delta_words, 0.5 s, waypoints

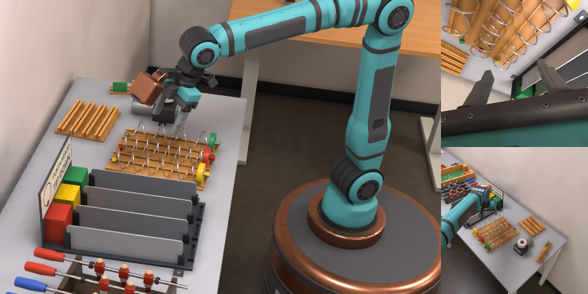R -51 1041 1574, -32 95 -7, 63 16 -76, 74. Base. Camera 2013, 5 58 81, 100 -9 0

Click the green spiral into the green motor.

R right 46 up 11 away 89 tipnear 8 ccw 33 tipleft 12 B500500500
